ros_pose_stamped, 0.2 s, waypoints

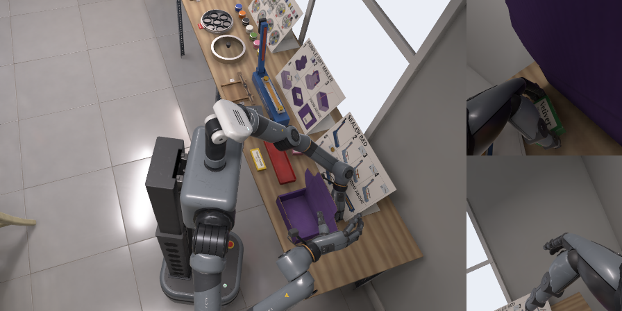R 452 -97 1370, 27 91 -31, 92 -15 37, 96, tips 17 -13 122, 29 106 123, 6 107 125, -18 107 121. L 567 158 821, -18 -9 -98, -23 97 -5, 79, tips 17 2 124, 28 -93 125, 6 -93 125, -17 -92 121. Base. Camera 110 -566 2458, -1 51 -86, 99 11 6
right_pose: {position: {x: 0.4519, y: -0.0973, z: 1.3695}, orientation: {x: -0.541, y: -0.601, z: -0.531, w: 0.252}}
right_gripper: {position: 0.0960}
right_thumb: {thumb_x: 0.0168, thumb_y: -0.0127, thumb_z: 0.1219}
right_index: {index_x: 0.0291, index_y: 0.1059, index_z: 0.1235}
right_middle: {middle_x: 0.0056, middle_y: 0.1070, middle_z: 0.1246}
right_ring: {ring_x: -0.0180, ring_y: 0.1068, ring_z: 0.1211}
left_pose: {position: {x: 0.5673, y: 0.1581, z: 0.8211}, orientation: {x: 0.113, y: -0.989, z: 0.035, w: 0.094}}
left_gripper: {position: 0.0790}
left_thumb: {thumb_x: 0.0173, thumb_y: 0.0025, thumb_z: 0.1235}
left_index: {index_x: 0.0277, index_y: -0.0927, index_z: 0.1255}
left_middle: {middle_x: 0.0056, middle_y: -0.0934, middle_z: 0.1246}
left_ring: {ring_x: -0.0166, ring_y: -0.0915, ring_z: 0.1209}
base: {forward: 0.0000, left: 0.0000, turn_left: 0.000}

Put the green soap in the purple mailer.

right_pose: {position: {x: 0.4521, y: -0.0967, z: 1.3695}, orientation: {x: -0.541, y: -0.601, z: -0.531, w: 0.252}}
left_pose: {position: {x: 0.5670, y: 0.1574, z: 0.8209}, orientation: {x: 0.112, y: -0.989, z: 0.036, w: 0.094}}
left_gripper: {position: 0.0618}
left_thumb: {thumb_x: 0.0172, thumb_y: -0.0204, thumb_z: 0.1247}
left_index: {index_x: 0.0268, index_y: -0.0809, index_z: 0.1254}
left_middle: {middle_x: 0.0056, middle_y: -0.0873, middle_z: 0.1246}
left_ring: {ring_x: -0.0166, ring_y: -0.0869, ring_z: 0.1208}
base: {forward: 0.0000, left: 0.0000, turn_left: -0.001}
